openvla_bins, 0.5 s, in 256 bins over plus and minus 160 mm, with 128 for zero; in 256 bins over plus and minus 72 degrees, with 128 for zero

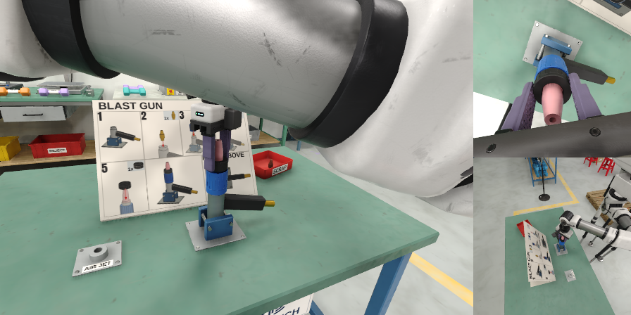R -41 7 493, -5 93 37, 50 -30 81, 42. Base. Camera 373, 6 -93 -37

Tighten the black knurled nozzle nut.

128 128 128 122 220 166 74 128 128 128
